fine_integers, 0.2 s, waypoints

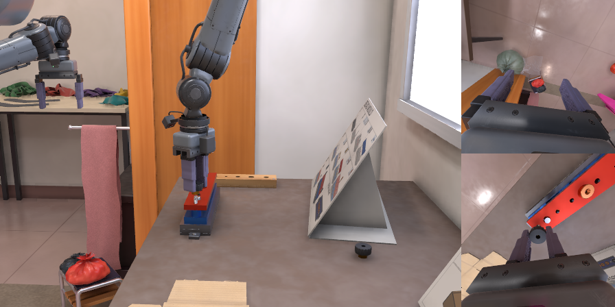R 103 -459 119, 0 0 -100, 80 -60 0, 32. L 457 -76 249, 0 0 -100, 0 100 0, 94. Base. Camera -973 -479 466, 97 -5 -25, -5 -100 0
10260,-45905,11910,28023,14120,-50,3238,45707,-7551,24880,0,31415,0,9400,0,0,0

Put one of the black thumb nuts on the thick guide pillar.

10258,-45906,11810,28024,14114,-49,60,45682,-7558,24895,0,31415,-1,9400,-9,2,0
